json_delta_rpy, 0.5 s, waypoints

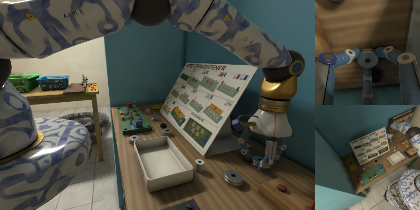R 666 -125 14, 1 0 -100, 64 76 0, 34, tips 0 -24 146, 22 13 146, -23 13 146. Base. Camera 281 -360 280, 32 90 -29, 94 -33 1

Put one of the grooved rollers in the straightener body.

{"arm": {"position": {"x": -26.1, "y": -13.6, "z": 44.2}, "rotation": {"roll": 0.4, "pitch": -0.3, "yaw": -0.1}, "grip": 0.14, "thumb": {"thumb_x": 0.0, "thumb_y": 7.4, "thumb_z": -2.9}, "index": {"index_x": -8.9, "index_y": -6.0, "index_z": -3.9}, "middle": {"middle_x": 10.0, "middle_y": -5.8, "middle_z": -3.9}}, "base": {"forward": 0.2, "left": -0.4, "turn_left": 0.0}}
